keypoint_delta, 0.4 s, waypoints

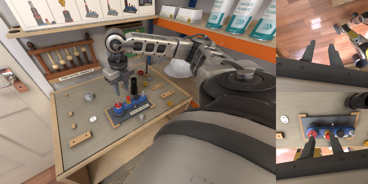R -71 328 352, -1 100 1, 72 0 69, 37. L -407 233 -138, 0 100 0, 100 0 6, 35. Base. Head -49 44. Camera 472, 0 69 72, 100 0 0

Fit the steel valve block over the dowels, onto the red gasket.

R557481583486499523504499499 L500500500500500500501500499 B500500500 E501500
